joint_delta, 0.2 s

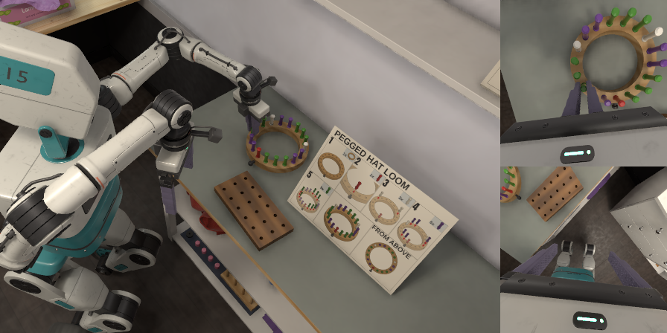R joints 149 10 -112 77 -32 98 -120, 372 -25 316, 0 0 -100, 0 -100 0, 128. L joints 111 67 -106 95 88 -91 79, 485 438 62, 10 14 -98, 80 -60 0, 14. Torso joints 212. Base. Camera 590 -592 1178, -6 61 -79, 98 19 8

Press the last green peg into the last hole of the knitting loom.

R500500500501500500500500 L498502501500502503499515 B500500500
